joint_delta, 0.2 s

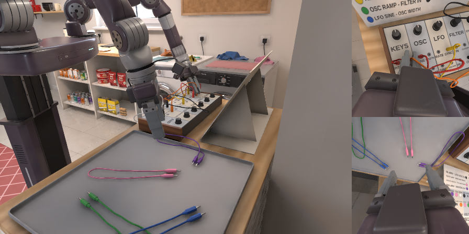R joints 19 39 28 81 18 23 133, 521 -319 1026, 21 5 -98, -21 98 1, 80. L joints 20 69 12 78 -91 -36 32, 576 235 934, 45 -46 -76, -72 -70 0, 9. Torso joints 880. Base. Camera 655 -825 1286, -16 89 -42, 99 16 -3

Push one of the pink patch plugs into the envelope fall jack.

R487515477483459519546500 L500498502501506498494491 B500500500
